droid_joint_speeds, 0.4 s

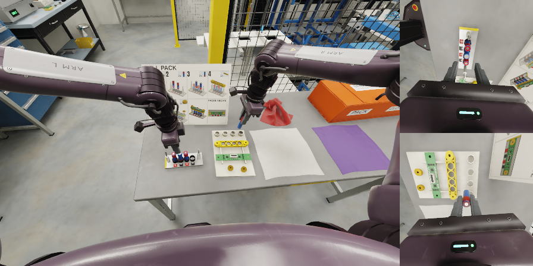R joints 110 41 -121 86 -69 20 44, 551 -240 136, 0 11 -99, 100 1 0, 17. L joints 118 21 -124 108 -54 18 86, 445 48 138, 0 -11 -99, 100 1 0, 40. Torso joints 770. Base. Head -6 53. Camera 131 -9 623, 60 -6 -80, -10 -100 0

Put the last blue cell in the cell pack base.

[-0.09, 0.33, 0.26, 0.26, 0.21, 0.23, 0.08, 1.00, -0.05, 0.59, 0.04, 0.24, 0.35, -0.05, -0.23, 0.63, 0.000, 0.000, 0.000, 0.000, 0.00, 0.00]
